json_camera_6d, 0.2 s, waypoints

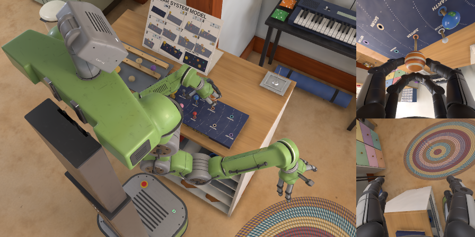R 436 230 1229, 45 49 75, -67 74 -8, 126, tips 18 -74 147, 18 74 147, -18 74 147, -18 -74 147. L 173 -107 1553, 57 27 78, -31 -81 50, 37, tips 18 26 146, 18 -28 146, -18 -4 146, -18 5 146. Base. Camera 2260, -3 -52 -85
{"right": {"position": [0.436, 0.230, 1.229], "rotation": [0.589, 0.469, -0.658, -0.673, 0.735, -0.079], "gripper": 0.126, "thumb": [0.018, -0.074, 0.147], "index": [0.018, 0.074, 0.147], "middle": [-0.018, 0.074, 0.147], "ring": [-0.018, -0.074, 0.147]}, "left": {"position": [0.173, -0.107, 1.553], "rotation": [-0.764, 0.528, 0.372, -0.312, -0.806, 0.503], "gripper": 0.037, "thumb": [0.018, 0.026, 0.146], "index": [0.018, -0.028, 0.146], "middle": [-0.018, -0.004, 0.146], "ring": [-0.018, 0.005, 0.146]}, "base": [0.000, 0.000, 0.000]}

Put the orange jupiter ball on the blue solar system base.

{"right": {"position": [0.437, 0.230, 1.229], "rotation": [0.589, 0.468, -0.659, -0.673, 0.735, -0.080], "gripper": 0.126, "thumb": [0.018, -0.074, 0.147], "index": [0.018, 0.074, 0.147], "middle": [-0.018, 0.074, 0.147], "ring": [-0.018, -0.074, 0.147]}, "left": {"position": [0.175, -0.106, 1.555], "rotation": [-0.764, 0.527, 0.372, -0.312, -0.806, 0.503], "gripper": 0.023, "thumb": [0.018, 0.003, 0.137], "index": [0.018, 0.005, 0.133], "middle": [-0.018, 0.027, 0.126], "ring": [-0.018, -0.026, 0.126]}, "base": [0.000, 0.000, 0.000]}
